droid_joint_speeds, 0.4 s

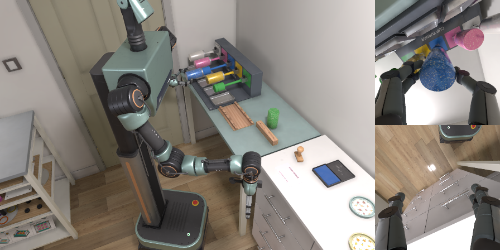R joints 17 1 86 1 -103 -90, 507 -246 931, 0 0 -100, 0 100 0, 126, tips 0 -75 146, 12 74 147, -12 74 147. L joints -52 34 48 56 80 -101, 56 668 954, 86 51 3, -45 74 50, 53, tips 0 37 145, 12 -34 146, -12 -33 147. Torso joints 873. Base. Camera 497 -931 1976, -22 71 -66, 97 21 -10

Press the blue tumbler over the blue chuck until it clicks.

[0.00, 0.00, 0.00, 0.00, 0.00, 0.00, 0.00, 0.000, 0.000, 0.000, 0.000, 0.000, 0.000, 0.000, 0.000, 0.000, 0.23, 0.18, -0.04, 0.04, -0.26, 0.00, 0.69, 0.000, 0.000, 0.000, 0.000, 0.000, 0.000, 0.000, 0.000, 0.000, 0.000, 0.000, 0.000, 0.000]
